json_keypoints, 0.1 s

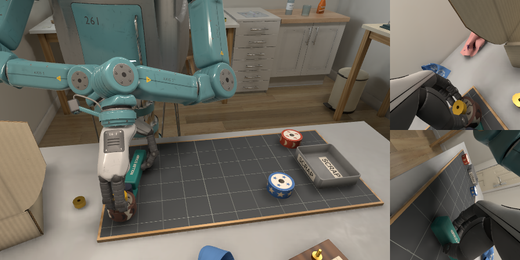R 404 143 31, 44 4 -90, -8 100 1, 21, tips 14 28 124, 21 63 125, 3 64 124. L 528 153 62, 0 0 -100, -95 -30 0, 28, tips 14 -25 124, 24 -68 125, 5 -68 125. Base. Camera 837 342 451, -81 -11 -58, -14 99 1
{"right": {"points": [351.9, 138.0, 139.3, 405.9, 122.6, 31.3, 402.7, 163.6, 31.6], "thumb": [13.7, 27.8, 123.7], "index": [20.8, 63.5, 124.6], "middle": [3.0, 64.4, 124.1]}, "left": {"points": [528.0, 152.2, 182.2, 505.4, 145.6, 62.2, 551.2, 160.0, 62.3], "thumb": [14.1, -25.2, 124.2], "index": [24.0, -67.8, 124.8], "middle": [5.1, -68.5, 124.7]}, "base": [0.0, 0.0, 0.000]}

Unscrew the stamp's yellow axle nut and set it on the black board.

{"right": {"points": [353.8, 136.7, 125.0, 405.9, 127.1, 16.5, 403.8, 153.5, 16.4], "thumb": [21.3, 70.7, 101.2], "index": [20.1, 35.0, 111.1], "middle": [4.2, 50.6, 118.3]}, "left": {"points": [530.0, 152.1, 181.2, 505.3, 158.1, 61.4, 553.7, 146.5, 61.1], "thumb": [14.1, -23.2, 124.2], "index": [24.0, -68.8, 124.8], "middle": [5.1, -69.2, 124.7]}}
